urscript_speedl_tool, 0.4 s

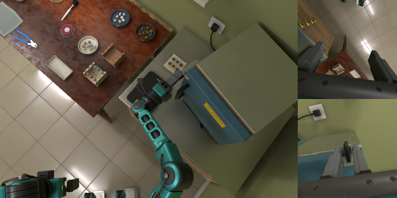R 121 890 326, 72 0 69, 1 -100 0, 25. L -271 749 -79, 0 100 0, -100 0 -8, 94. Camera 2085, 0 97 25, 100 0 0

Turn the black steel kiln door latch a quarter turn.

speedl(in_tool([-0.001, 0.000, 0.005, 0.00, 0.00, 0.01]), a=5) # right
rq_move(255) # right
speedl(in_tool([0.000, 0.000, 0.000, 0.00, 0.00, 0.00]), a=5) # left
rq_move(0) # left
